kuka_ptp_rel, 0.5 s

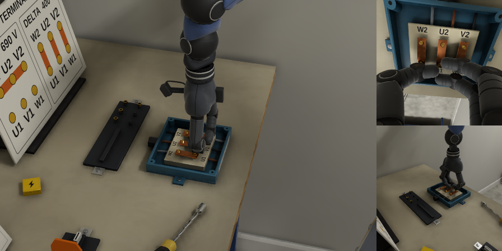R joints 115 36 -125 120 -65 10 -129, 646 -191 834, -4 -2 -100, 47 -88 0, 0, tips 0 -12 158, 15 12 161, -15 4 156. Torso joints 591. Base. Camera -25 680 1718, 50 -62 -60, -77 -64 2

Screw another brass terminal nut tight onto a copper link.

PTP_REL {A1 -3.23, A2 2.44, A3 4.60, A4 0.02, A5 -1.95, A6 -1.05, A7 51.58}
SET_thumb({thumb_x 0.0, thumb_y 7.5, thumb_z -3.3})
SET_index({index_x 0.0, index_y -5.3, index_z -2.5})
SET_middle({middle_x 0.0, middle_y -4.5, middle_z -1.9})
SET_torso({t1 1.2})
